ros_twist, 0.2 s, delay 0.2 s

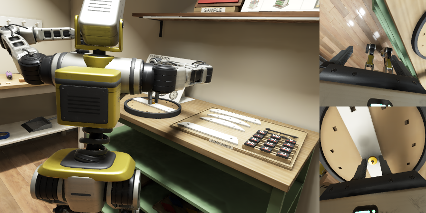R 481 -187 45, 0 0 -100, 66 -75 0, 35. L 360 162 171, 0 0 -100, 0 -100 0, 110. Base. Camera -744 -204 388, 96 -2 -29, 1 -100 8

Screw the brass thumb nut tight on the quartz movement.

right_twist: {linear: {x: 0.000, y: 0.000, z: 0.000}, angular: {x: 0.00, y: 0.00, z: 2.02}}
right_gripper: {position: 0.035}
left_twist: {linear: {x: 0.000, y: 0.000, z: 0.000}, angular: {x: 0.00, y: 0.00, z: 0.00}}
left_gripper: {position: 0.110}
cmd_vel: {linear: {x: 0.000, y: 0.000}, angular: {z: 0.00}}
